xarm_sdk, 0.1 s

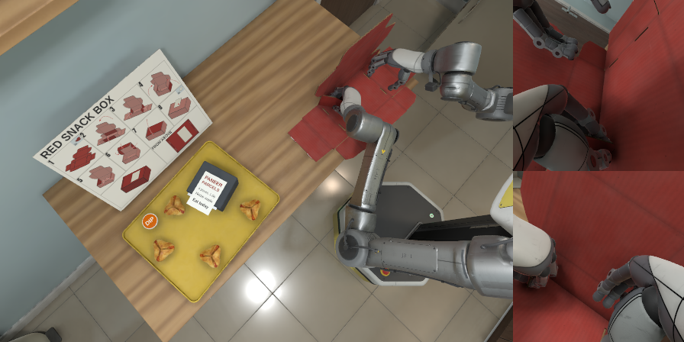R 543 -100 98, 10 11 -99, 99 5 10, 64, tips 12 12 134, 25 91 136, 7 92 135, -11 93 131. L 601 33 22, 45 4 -89, -41 90 -17, 0, tips 18 -45 132, 25 -60 135, 6 -60 134, -12 -58 131. Base. Camera 460 568 939, 18 -18 -97, -71 -71 0
right.set_servo_cartesian([542.8, -99.9, 97.8, 174.0, -5.8, 93.4])
right.set_gripper_position(523)
right.move_thumb(12.2, 11.6, 134.0)
right.move_index(25.0, 91.5, 135.6)
right.move_middle(6.7, 91.9, 135.4)
right.move_ring(-11.2, 93.1, 131.3)
left.set_servo_cartesian([600.9, 32.7, 21.6, -169.5, 24.8, -150.8])
left.set_gripper_position(0)
left.move_thumb(17.9, -45.3, 132.1)
left.move_index(24.5, -60.3, 135.1)
left.move_middle(6.2, -60.0, 134.4)
left.move_ring(-11.6, -58.0, 130.8)
base.move(0.0, 0.0, 0.0)

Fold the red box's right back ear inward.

right.set_servo_cartesian([543.0, -101.7, 99.0, 173.8, -6.0, 93.4])
right.set_gripper_position(610)
right.move_thumb(11.4, 5.0, 133.8)
right.move_index(24.9, 96.2, 135.6)
right.move_middle(6.7, 96.5, 135.4)
right.move_ring(-11.2, 96.8, 131.3)
left.set_servo_cartesian([600.6, 33.9, 16.6, -169.8, 24.7, -151.0])
left.move_thumb(17.9, -52.8, 130.0)
left.move_index(23.7, -53.6, 132.8)
left.move_middle(6.1, -59.2, 134.1)
left.move_ring(-11.5, -56.4, 130.5)
